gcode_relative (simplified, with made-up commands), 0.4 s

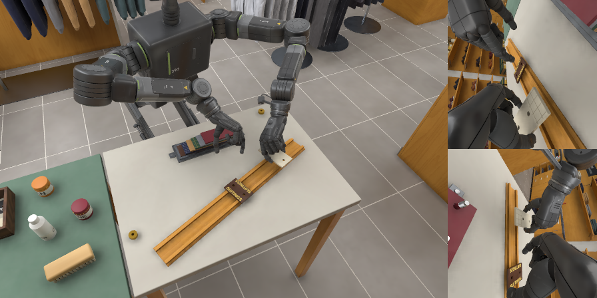R 526 -102 93, 42 -35 -84, 64 77 0, 45, tips 15 5 124, 15 88 126, 6 43 74, -10 40 66, -21 39 60. L 624 27 58, 53 4 -85, -8 100 0, 32, tips 15 -13 124, 15 -77 125, 7 -45 63, -10 -42 56, -22 -42 51. Base. Camera 1026 -527 872, -50 40 -76, 63 78 0

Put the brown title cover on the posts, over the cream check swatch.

T1 G91 G1 X27.6 Y-14.8 Z-2.6 A0.2 B0.5 C15.2 S45.3
T2 G91 G1 X-29.4 Y-10.4 Z57.0 A0.3 B-0.1 C10.3 S17.0
